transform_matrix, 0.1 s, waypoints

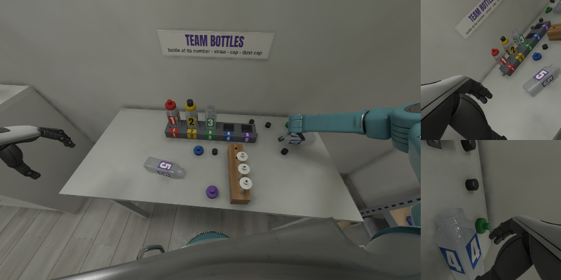R 523 -549 83, -14 -65 -74, 98 -20 0, 81, tips 15 -2 124, 21 95 126, 4 94 125. L 397 373 293, 0 0 -100, -90 43 0, 85, tips 15 3 124, 21 -97 125, 4 -97 125. Base. Camera 127 -13 621, 61 -11 -78, -18 -98 0
right matrix: 0.149 0.980 -0.135 0.523 0.730 -0.201 -0.654 -0.549 -0.667 -0.001 -0.745 0.083; gripper: 0.081; thumb: 0.015 -0.002 0.124; index: 0.021 0.095 0.126; middle: 0.004 0.094 0.125
left matrix: -0.430 -0.903 0.001 0.397 -0.903 0.430 -0.003 0.373 0.002 -0.003 -1.000 0.293; gripper: 0.085; thumb: 0.015 0.003 0.124; index: 0.021 -0.097 0.125; middle: 0.004 -0.097 0.125
base: 0.000 0.000 0.000

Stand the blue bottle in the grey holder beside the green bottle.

right matrix: 0.147 0.980 -0.136 0.523 0.730 -0.200 -0.653 -0.549 -0.667 -0.003 -0.745 0.073; gripper: 0.075; thumb: 0.015 0.003 0.124; index: 0.021 0.091 0.126; middle: 0.004 0.089 0.125
left matrix: -0.430 -0.903 0.001 0.398 -0.903 0.430 -0.003 0.373 0.002 -0.002 -1.000 0.293; thumb: 0.015 0.003 0.125
base: -0.001 0.000 -0.001
